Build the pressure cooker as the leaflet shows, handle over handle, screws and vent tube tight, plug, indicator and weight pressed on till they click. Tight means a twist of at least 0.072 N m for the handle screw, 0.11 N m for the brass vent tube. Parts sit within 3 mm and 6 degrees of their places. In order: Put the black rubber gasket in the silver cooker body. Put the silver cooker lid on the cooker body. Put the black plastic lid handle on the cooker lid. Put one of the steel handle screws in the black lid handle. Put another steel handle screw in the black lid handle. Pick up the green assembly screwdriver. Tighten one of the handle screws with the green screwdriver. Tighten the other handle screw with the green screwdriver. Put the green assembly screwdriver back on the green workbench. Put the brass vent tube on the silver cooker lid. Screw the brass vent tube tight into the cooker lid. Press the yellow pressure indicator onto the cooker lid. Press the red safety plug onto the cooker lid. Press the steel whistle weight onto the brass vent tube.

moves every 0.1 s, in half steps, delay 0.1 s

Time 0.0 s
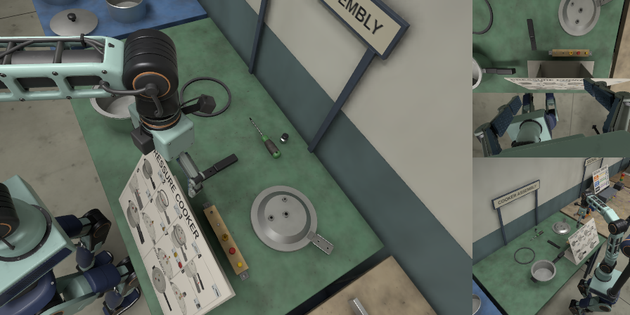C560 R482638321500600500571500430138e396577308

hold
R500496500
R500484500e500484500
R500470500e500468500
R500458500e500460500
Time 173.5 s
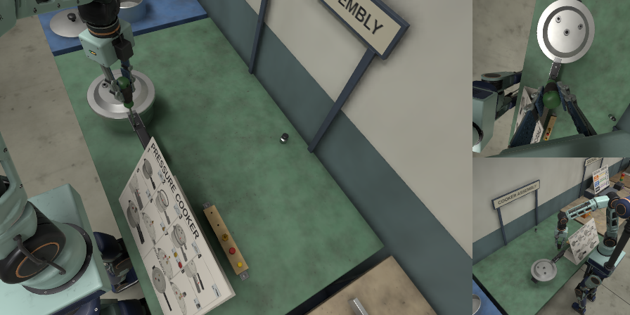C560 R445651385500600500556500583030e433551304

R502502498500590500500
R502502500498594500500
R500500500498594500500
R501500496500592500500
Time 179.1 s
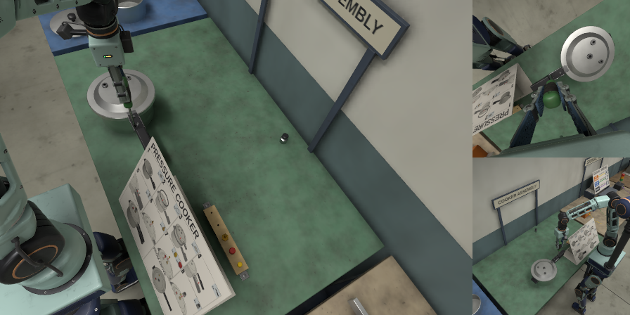C560 R444651384500600500475500597030e434551303

hold
R500500500500508500500
R500502500500544500500
R500502498500578500500
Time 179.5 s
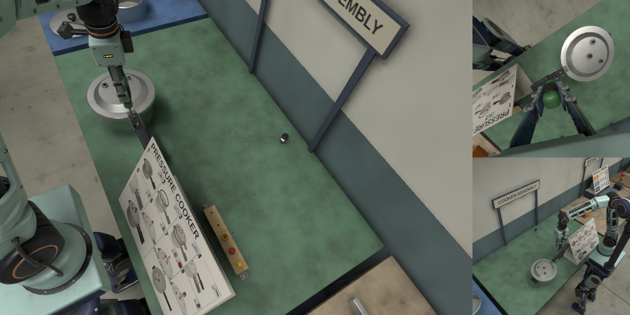C560 R444651384500600500477500597030e434551303

R500502498500592500500
R502502502498596500500
R502500502498596500500
R502502500498596500500
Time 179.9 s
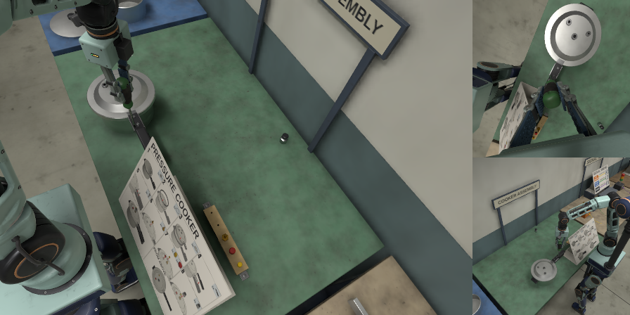C560 R444651384500600500540500592030e433551303

R502502498500594500500
R502502498500592500500
R502500500498594500500
R500502498498594500500
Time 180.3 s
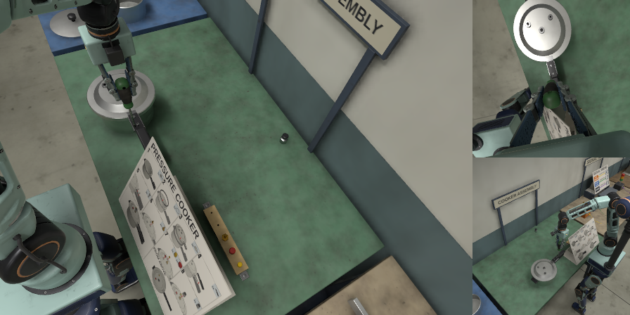C560 R445651384500600500591500542030e432551303

R500502498498596500500
R501500496500594500500
R500500498500594500500
R500502500498594500500
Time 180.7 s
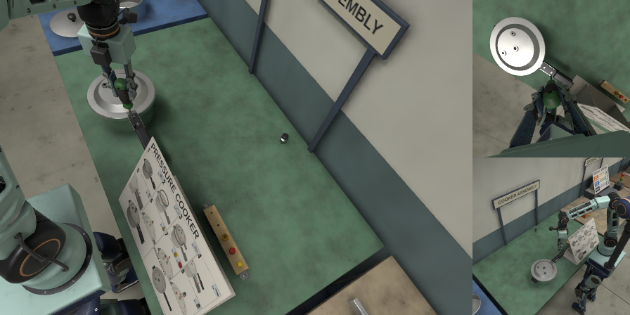C560 R445651384500600500596500472030e431550303

R498502500498594500500
R499502496500594500500
R499500496500594500500
R498500498500594500500
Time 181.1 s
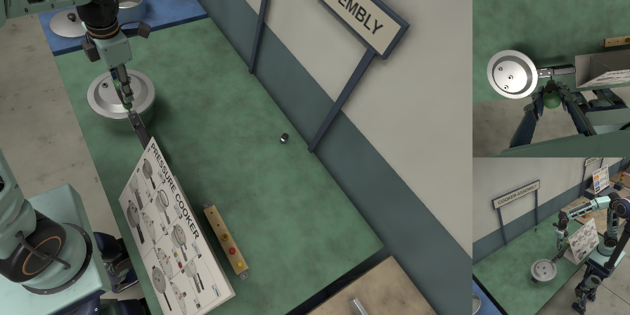C560 R445651383500600500555500416030e430550303

R498502502498596500500
R498502500500594500500
R498502500500594500500
R498500500500592500500
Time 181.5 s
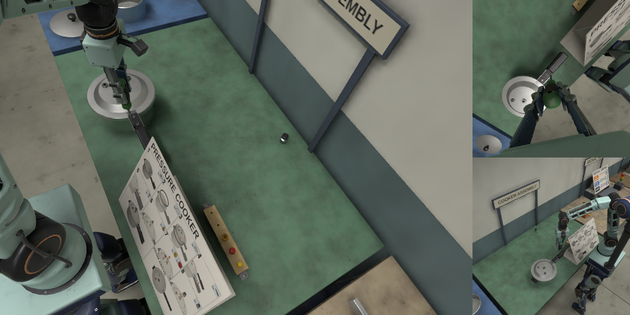C560 R444651383500600500485500401030e429550303

R498502500500594500500
R498502500500596500500
R498502500500596500500
R498502500500594500500
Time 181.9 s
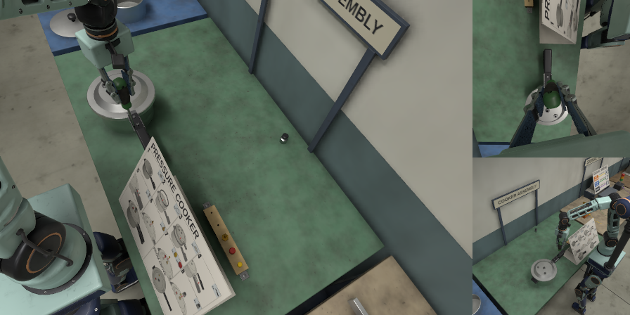C560 R444650383500600500425500434030e429550302

R498500500500566500500
R500500500500528500500
hold
hold
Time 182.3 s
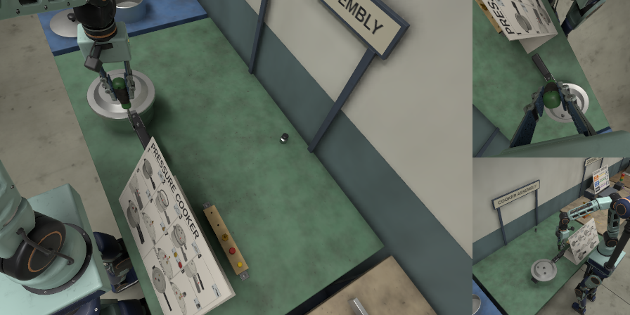C560 R444650383500600500403500476030e428550302

R500494500
R500490500500492500500
R500490500500452500500
R502496500500410500500
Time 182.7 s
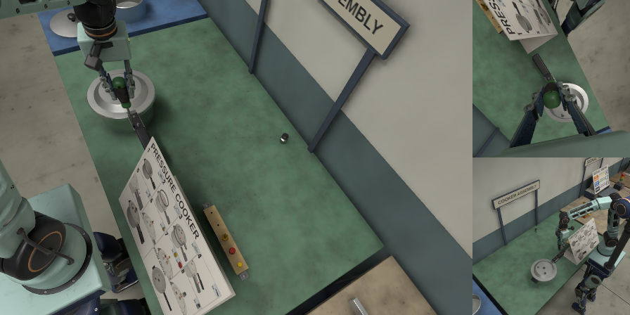C560 R444650383500600500403500475030e428550302

R502500500500390500500
R502500500500390500500
R502500500500388500500
R500500502500388500500
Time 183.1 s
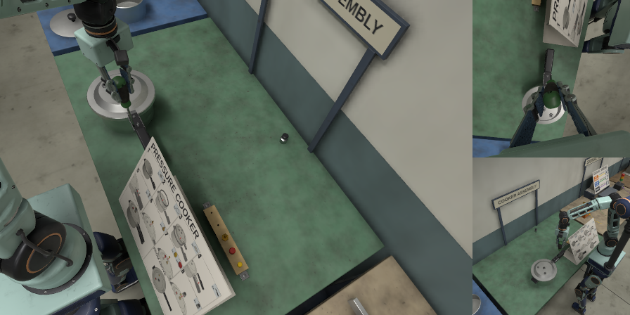C560 R444649383500600500448500415030e429550302

R502500502500388500500
R503500503500386502500
R503500503500388502500
R502498500502388500500
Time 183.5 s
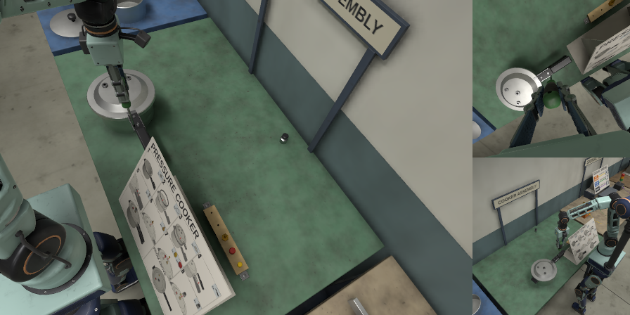C560 R444649383500600499531499405030e430550303

R502498500502386500500
R500498502500388500500
R499500504500388500500
R499500504500386500500
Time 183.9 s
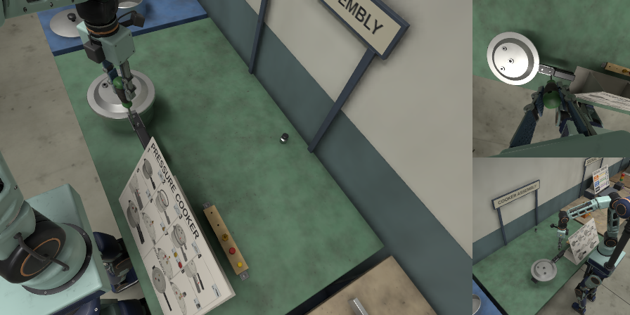C560 R445649383500600500592500461030e431550302

R498500502500386500500
R498500500502386500500
R498500500502388500500
R498498502500388500500
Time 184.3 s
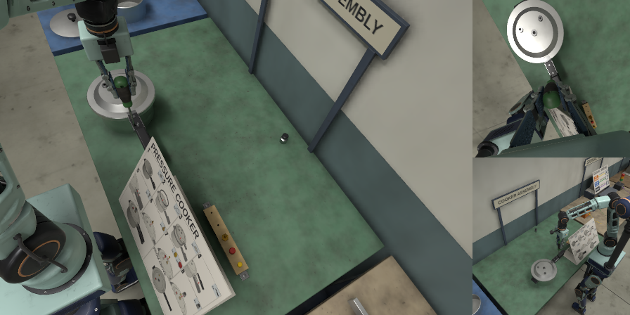C560 R445649384500600500590500544030e432550302

R498498502500388500500
R498500500500388500500
R498500500500386500500
R498500500500394500500
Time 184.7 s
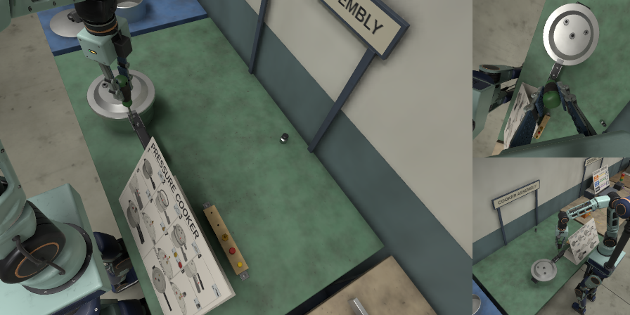C560 R444649384500600500525500597030e433550302

R498506500500436500500
R501512496502478500500
hold
R500502498
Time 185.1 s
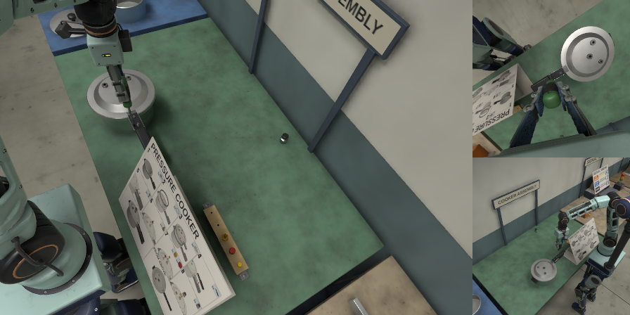C560 R444650384500600500475500597030e433551302

R500502502498500500500
hold
R500500502
hold
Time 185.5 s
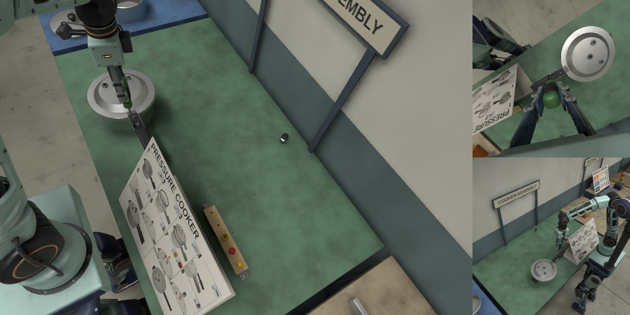C560 R444651384500600500475500597030e434551303

hold
R500502500500506500500
R500502500500540500500
R500502500500576500500
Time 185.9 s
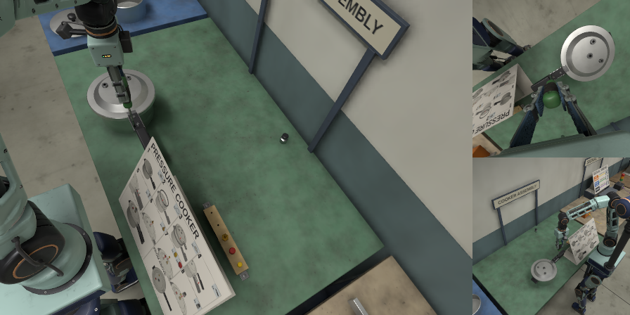C560 R444651384501600500476500597030e434551303

R502500500500592500500
R502502500500596500500
R502502500500594500500
R502500498500596500500
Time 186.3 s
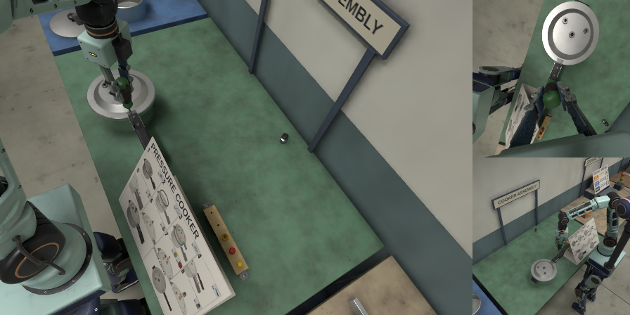C560 R444651384500600500547500589030e433551303

R502502500498594500500
R502502500498596500500
R500502498500594500500
R503502496500594500500
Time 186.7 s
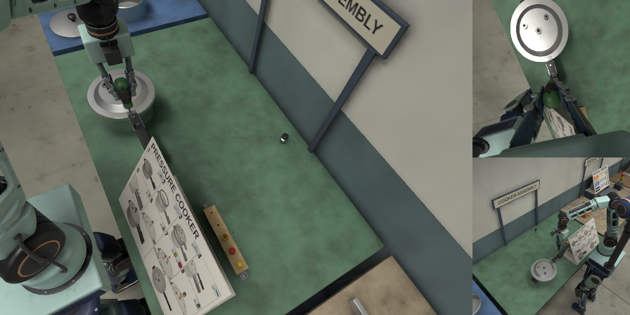C560 R444651384500600500593500536030e432551303

R500500500498592500500
R500502500498592500500
R501502496500596500500
R500500498500594500500
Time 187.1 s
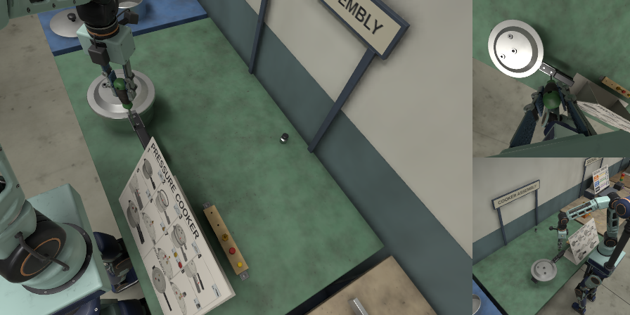C560 R445651384501600500594499466030e431551303

R500500498500594500500
R500502498500594500500
R498502498500596500500
R498500498500596500500
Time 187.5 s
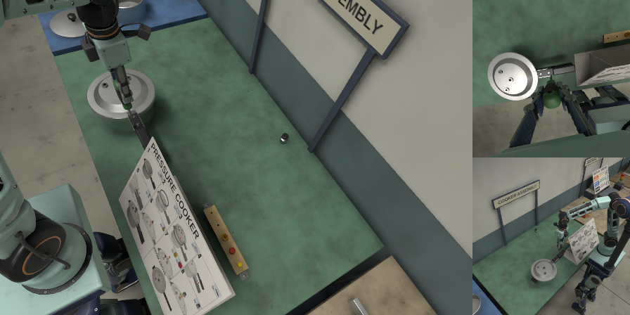C560 R445651383500600500549500413030e430550303

R498500502498594500500
R496502497500594500500
R498502498500596500500
R498500500500594500500
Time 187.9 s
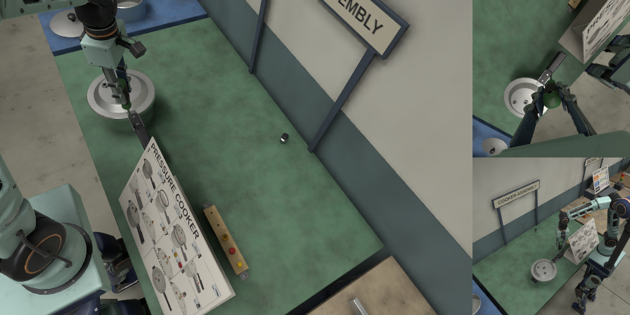C560 R444651383500600500479500402030e429550302

R497502503498594500500
R498502500500594500500
R498502500500594500500
R498500500500596500500
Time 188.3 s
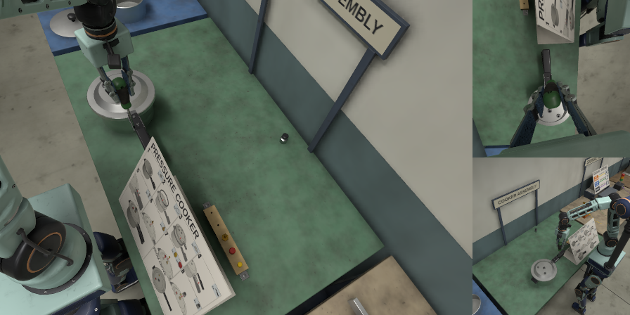C560 R444651383500600500420500440030e428550303

R498500500500570500500
R500500500500532500500
hold
hold
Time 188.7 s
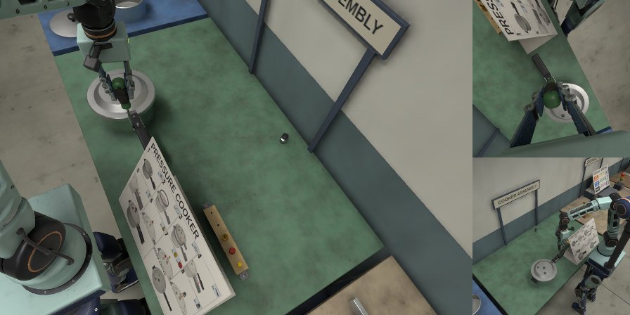C560 R443651383500600500403500477030e428550302

hold
R500494500
R500490500500492500500
R500490500500452500500
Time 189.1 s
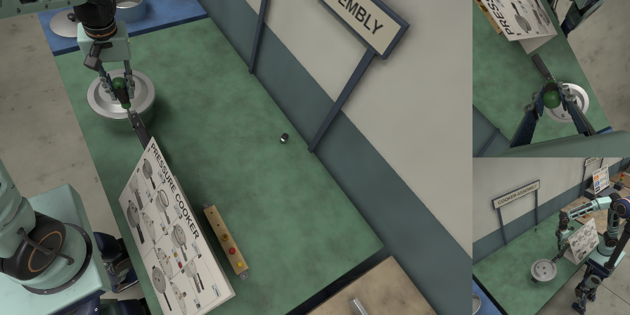C560 R443650383500600500403500476030e428550302

R500496500500408500500
R503500497502390500500
R503500497502386500500
R502498500500388500500
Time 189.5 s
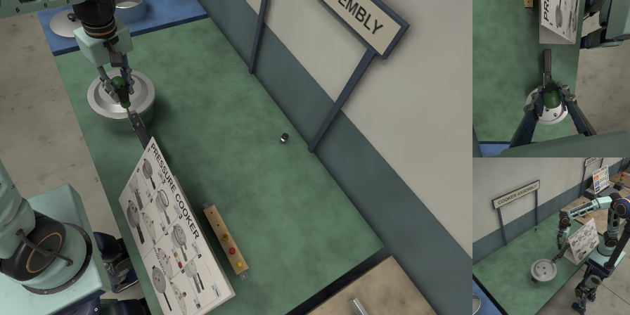C560 R444649382500600500439500421030e428550302

R502500502500386500500
R505500503500386502500
R504500503500388502500
R502500502500388500500
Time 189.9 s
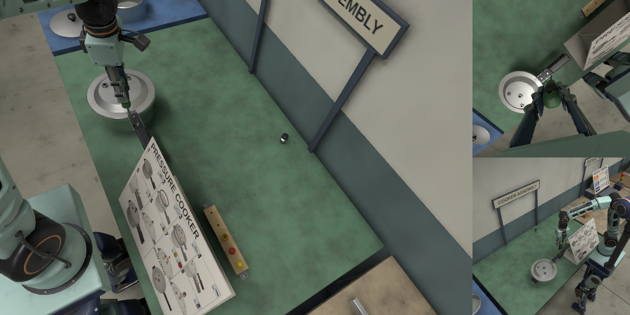C560 R445649383500600500520500402030e429550302

R499500504500386500500
R502498500502386500500
R502500502502388500500
R500500502502386500500
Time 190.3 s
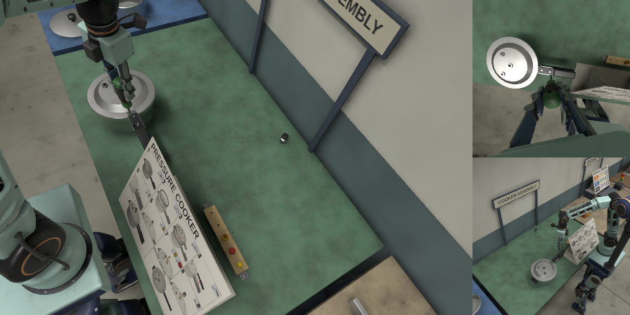C560 R445649383500600500587500451030e430550302

R499500504500384500500
R500498502500386500500
R498498502500386500500
R498500500502386500500
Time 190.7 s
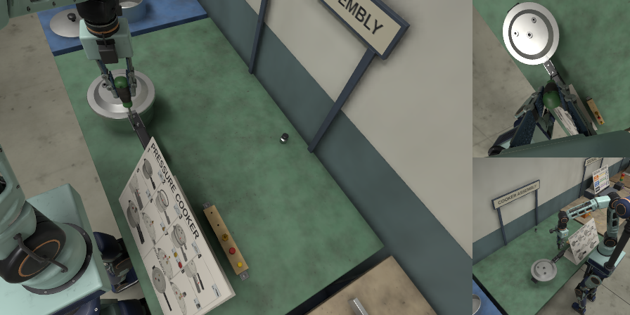C560 R445649384500600500594500534030e431550303

R498500500502388500500
R498500502500386500500
R498498502500386500500
R498500498502386500500
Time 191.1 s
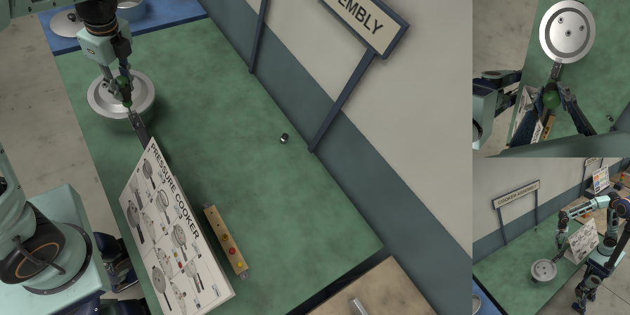C560 R444649384500600500536500593030e432550302

R499500496502394500500
R498504500500434500500
R500510502
hold
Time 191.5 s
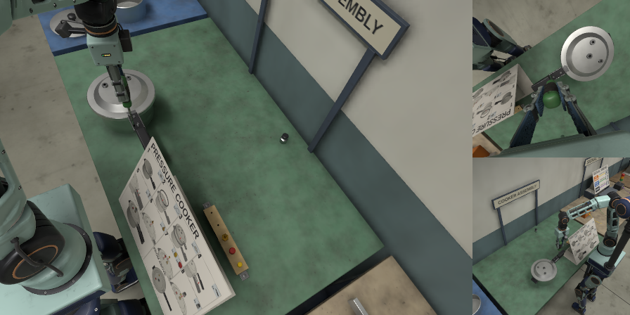C560 R444650384500600500475500597030e433551302

hold
hold
R500502500
hold
R500502500500520500500
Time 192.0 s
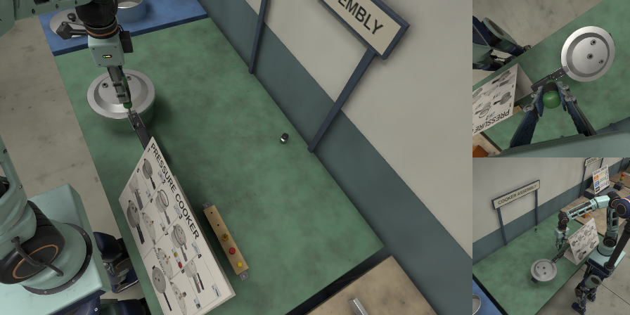C560 R444651384500600500475500597030e434551303

R500502500500558500500
R500502500500586500500
R500502498500594500500
R502502502498594500500
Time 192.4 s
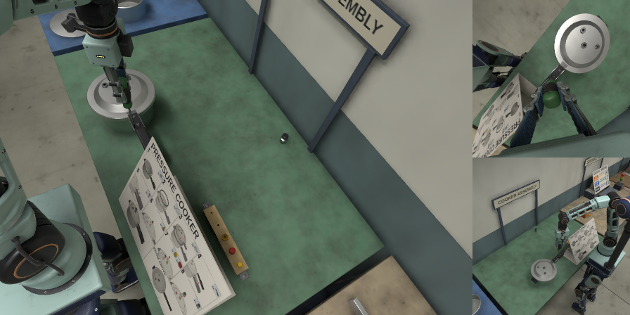C560 R444651384500600500513500599030e433551302

R502502500498594500500
R502502500498596500500
R502502498500596500500
R502500498500594500500
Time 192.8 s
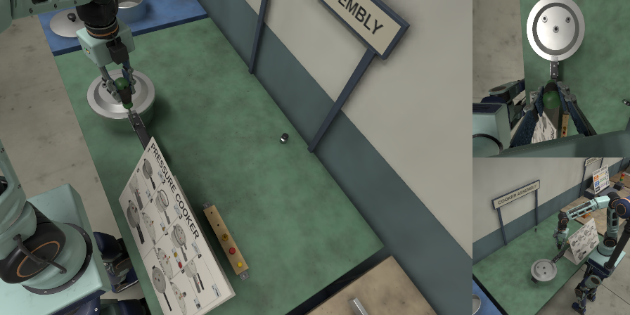C560 R444651384500600500575500566030e432551303

R502500500498594500500
R500502498498594500500
R501502496500594500500
R501500496500594500500
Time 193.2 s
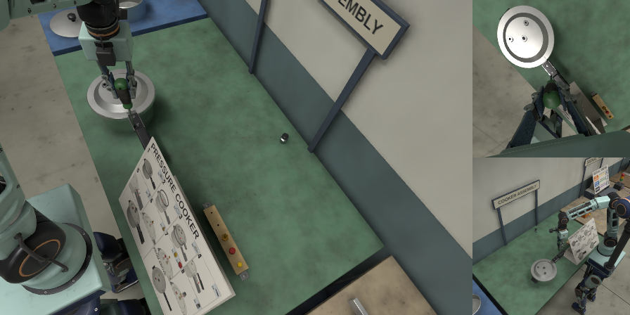C560 R445651384500600500600500501030e431550303

R500500498498596500500
R500502500498594500500
R498502498500594500500
R498502498500594500500
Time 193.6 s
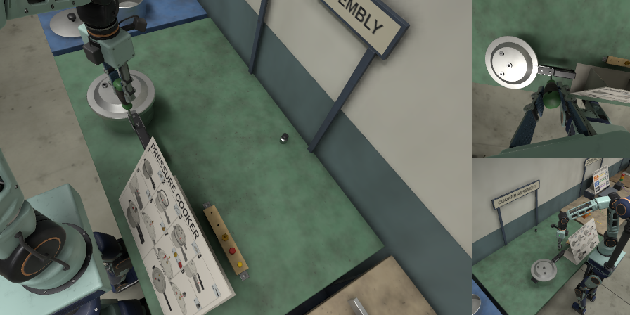C560 R445651383500600500576500435030e430550303

R498500498500596500500
R498500500498596500500
R496502497500594500500
R496502499500594500500
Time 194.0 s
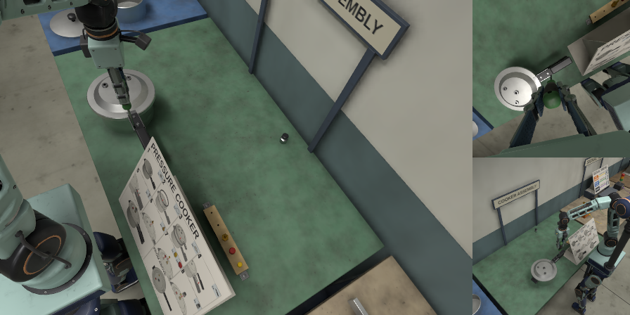C560 R444650383500600500515500401030e429550302

R498500500500594500500
R500500500500594502500
R498502500500596500500
R498502500500596500500
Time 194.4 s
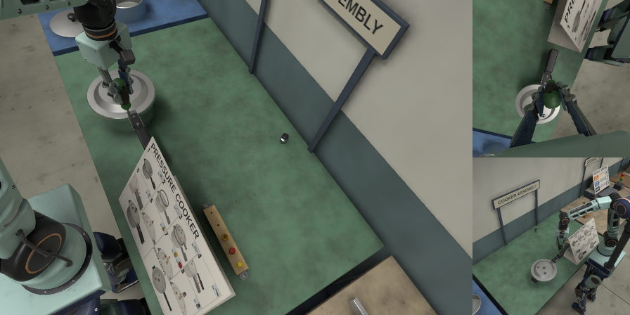C560 R444650382500600500447500415030e429550302

R498500500500594500500
R498500500500584500500
R500498502500550500500
R500498502500518500500
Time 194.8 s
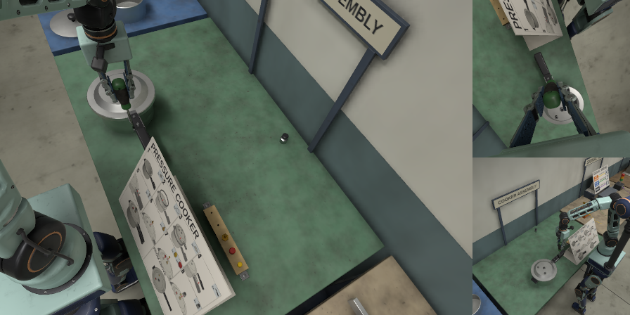C560 R443651382500600500405500469030e428550302

hold
hold
hold
R500496500
R500488500
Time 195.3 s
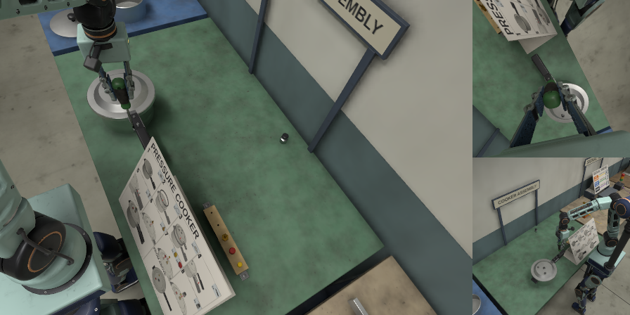C560 R443651383500600500403500476030e428550302

R500480500500492500500
R502480500500452500500
R504486501500408500500
R503492503500388500500
